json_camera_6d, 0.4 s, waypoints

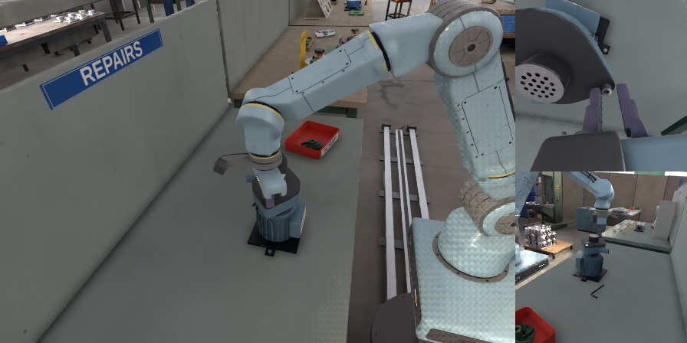R 20 51 694, 6 80 60, 25 57 -78, 20. Camera 648, -6 -79 -61
{"arm": {"position": [0.020, 0.051, 0.694], "rotation": [0.968, -0.192, 0.163, 0.245, 0.570, -0.784], "gripper": 0.020}}

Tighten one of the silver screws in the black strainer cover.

{"arm": {"position": [0.013, 0.053, 0.692], "rotation": [0.441, -0.559, 0.702, 0.896, 0.225, -0.383], "gripper": 0.020}}
